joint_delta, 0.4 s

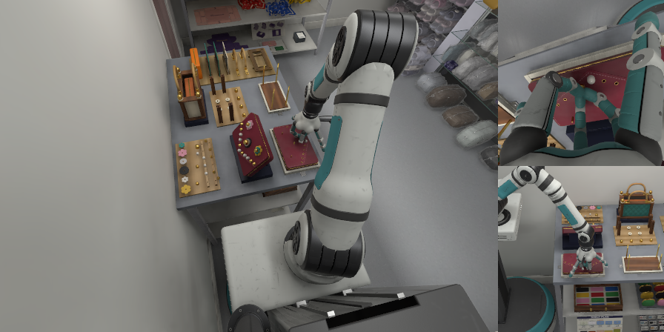R joints 20 39 107 0 34 -131, 538 -178 50, 1 0 -100, -35 94 -1, 0, tips 0 -5 131, 103 -34 137, 7 6 134, -6 6 135, -103 -33 137. Torso joints 756. Base. Head -12 60. Camera 6 173 825, 49 -10 -87, -21 -98 0

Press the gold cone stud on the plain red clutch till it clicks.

R500525495500482500500t500503499i506499495m495496496r505496496l497499498 T499 B500500500
